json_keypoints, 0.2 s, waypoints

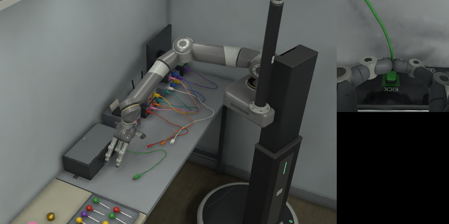R 420 569 46, 15 10 -98, -40 91 3, 0, tips 0 -13 158, 30 104 171, 0 9 160, -30 105 171. Base. Camera -971 1521 1523, 60 -54 -60, -66 -75 1
{"arm": {"points": [402.0, 558.1, 164.1, 424.2, 560.3, 45.7, 416.1, 578.6, 46.3], "thumb": [0.0, -12.9, 157.9], "index": [30.3, 104.0, 171.3], "middle": [0.0, 8.6, 160.1], "ring": [-30.3, 104.7, 171.4]}, "base": [0.0, 0.0, 0.000]}

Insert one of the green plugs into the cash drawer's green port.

{"arm": {"points": [417.2, 563.3, 165.5, 435.1, 563.8, 46.4, 426.8, 582.3, 47.0], "thumb": [0.0, -9.9, 156.4], "index": [30.3, 103.3, 171.9], "middle": [0.0, 4.1, 157.2], "ring": [-30.3, 102.9, 172.0]}, "base": [0.1, 0.0, 0.000]}
